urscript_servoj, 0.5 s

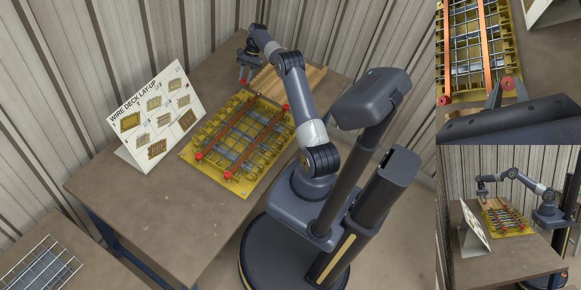R joints 36 71 30 20 100 -133, 573 -283 964, -9 47 -88, 99 12 -3, 29. Torso joints 551. Base. Camera -95 801 2220, 35 -46 -81, -80 -61 0
servoj([0.6309, 1.2330, 0.5302, 0.3423, 1.7443, -2.3208])
rq_move(189)
set_torso([0.551])
set_base([0.000, 0.000, 0.0000])

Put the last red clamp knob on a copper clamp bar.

servoj([0.7090, 1.2371, 0.6246, 0.2582, 1.8123, -2.6803])
rq_move(255)
